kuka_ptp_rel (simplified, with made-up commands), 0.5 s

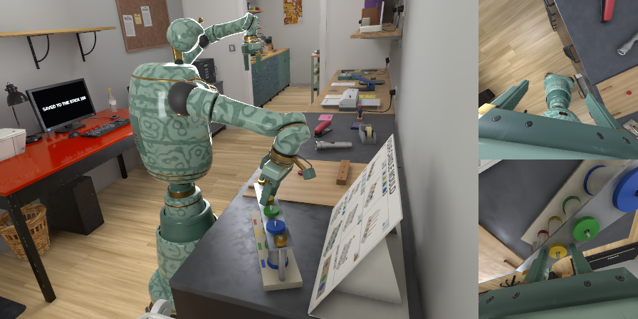R joints 75 124 -89 85 147 -112 52, 86 -661 132, -20 28 -94, -84 -55 1, 44. L joints 135 24 -101 85 165 -121 102, 474 111 368, 0 0 -100, 0 -100 0, 110. Torso joints 307. Base. Camera -294 -1334 569, 38 84 -38, 89 -44 -8

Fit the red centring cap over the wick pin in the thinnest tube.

R: PTP_REL {A1 -6.58, A2 -1.11, A3 9.34, A4 5.10, A5 2.99, A6 -0.84, A7 6.62}
L: PTP_REL {A1 -0.10, A2 -0.10, A3 -0.01, A4 -0.16, A5 -0.04, A6 -0.01, A7 -0.06}
